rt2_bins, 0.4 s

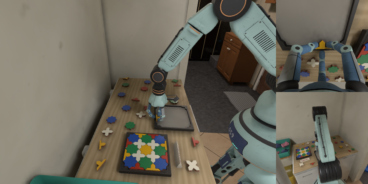R 469 -91 46, -2 0 -100, 50 86 -1, 24, tips 0 -21 147, 19 11 147, -15 9 146. Base. Camera 513 549 591, 8 -85 -52, -100 -8 -1

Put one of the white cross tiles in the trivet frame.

0 128 128 128 128 128 128 209 128 129 128 127 128 128 128 127 128 128 128 128
